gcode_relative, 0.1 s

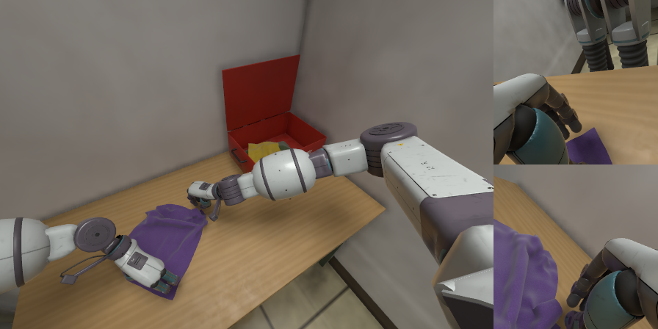R 595 82 865, 17 17 -97, 66 71 24, 6, tips 22 47 152, 29 72 154, 6 75 154. L 332 221 861, 0 -2 -100, 50 87 -2, 45, tips 22 -25 153, 30 -90 154, 6 -90 155. Base. Head -12 45. Camera 116 -17 1545, 69 -15 -71, -21 -98 0

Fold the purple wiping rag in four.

T1 G91 G1 X0.0 Y0.0 Z0.0 A0.0 B0.0 C0.0 S14.0
T2 G91 G1 X0.0 Y0.0 Z0.0 A0.0 B0.0 C0.0 S44.5
